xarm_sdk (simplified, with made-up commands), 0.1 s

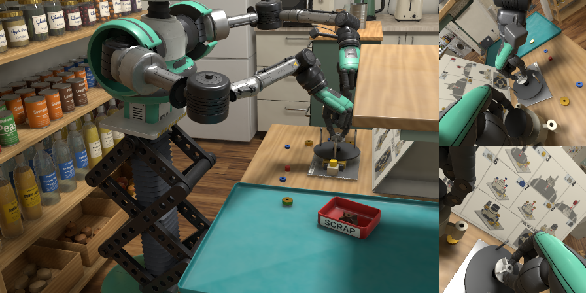R 570 -16 86, 0 -1 -100, 100 -5 0, 3, tips 15 34 124, 16 59 125, 7 45 63, -10 43 56, -22 42 51. L 566 146 150, 0 0 -100, -27 96 0, 27, tips 15 -18 124, 15 -75 125, 6 -45 63, -10 -43 56, -22 -42 51. Base. Camera 685 -1207 558, -33 86 -39, 94 34 -5
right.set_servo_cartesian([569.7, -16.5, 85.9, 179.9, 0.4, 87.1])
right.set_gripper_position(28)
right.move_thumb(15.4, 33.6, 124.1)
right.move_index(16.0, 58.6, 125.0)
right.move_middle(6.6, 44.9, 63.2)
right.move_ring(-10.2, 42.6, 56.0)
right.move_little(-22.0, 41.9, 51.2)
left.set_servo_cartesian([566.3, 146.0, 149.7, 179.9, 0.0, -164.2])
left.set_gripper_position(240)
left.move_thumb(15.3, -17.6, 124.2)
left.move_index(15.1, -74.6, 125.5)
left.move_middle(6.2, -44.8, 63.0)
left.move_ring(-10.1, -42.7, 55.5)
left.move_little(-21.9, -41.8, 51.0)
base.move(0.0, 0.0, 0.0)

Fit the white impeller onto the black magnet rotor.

right.set_servo_cartesian([570.1, -16.9, 86.1, 179.8, 0.3, 87.1])
right.set_gripper_position(0)
right.move_thumb(16.9, 44.8, 120.9)
right.move_index(17.0, 49.1, 122.2)
right.move_middle(6.5, 44.9, 63.0)
right.move_ring(-10.3, 42.9, 55.6)
right.move_little(-21.4, 41.1, 51.5)
left.set_servo_cartesian([566.5, 145.7, 150.0, 179.9, 0.0, -164.2])
left.set_gripper_position(110)
left.move_thumb(16.8, -41.5, 118.4)
left.move_index(17.9, -51.6, 119.5)
left.move_ring(-10.2, -43.0, 55.2)
left.move_little(-21.3, -41.4, 51.4)
base.move(-0.1, 0.0, 0.0)
